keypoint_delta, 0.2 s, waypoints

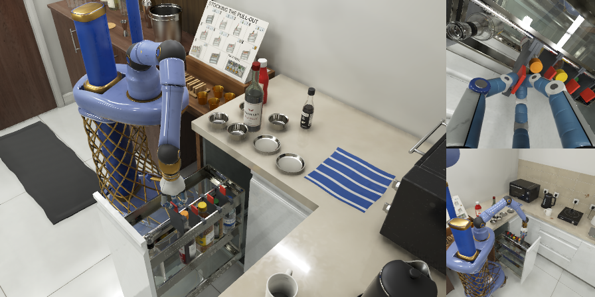R -172 1091 970, 0 100 1, 71 -1 70, 2, tips 0 -12 146, 5 4 146, -6 5 145. Base. Camera 1480, 0 65 76, 100 -1 0

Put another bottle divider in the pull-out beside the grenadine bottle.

R500540502504500502497500496t500513493i487491490m514491490 B500500500
